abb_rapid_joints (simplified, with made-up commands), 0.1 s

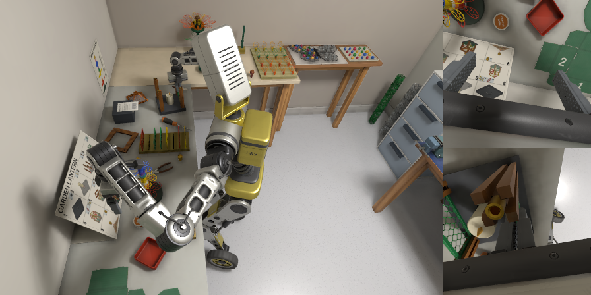R joints 85 74 -94 81 90 -81 -114, 434 -488 898, 0 0 -100, -86 -51 0, 4. L joints 144 79 -113 107 -71 115 -130, 335 396 1139, 0 0 -100, -33 94 0, 110. Torso joints 408. Base. Camera -47 785 1925, 9 -65 -76, -98 -20 5
T_ROB_R: MoveAbsJ [84.7,74.3,-93.7,81.1,90.2,-81.1,-114.2], v10, fine, tool0;
T_ROB_R: g_MoveTo 3.6;
T_ROB_L: MoveAbsJ [143.5,78.6,-113.0,106.7,-71.0,115.0,-130.2], v10, fine, tool0;
T_ROB_L: g_MoveTo 110.0;
Set_torso [408.0];
Set_base [0.0,0.0,0.0];

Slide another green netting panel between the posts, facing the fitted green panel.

T_ROB_R: MoveAbsJ [83.3,74.2,-92.9,81.0,89.9,-80.5,-114.1], v60, fine, tool0;
T_ROB_R: g_MoveTo 0.0;
T_ROB_L: MoveAbsJ [143.6,78.5,-112.9,106.7,-70.9,115.0,-130.2], v10, fine, tool0;
Set_base [-0.1,0.0,0.0];
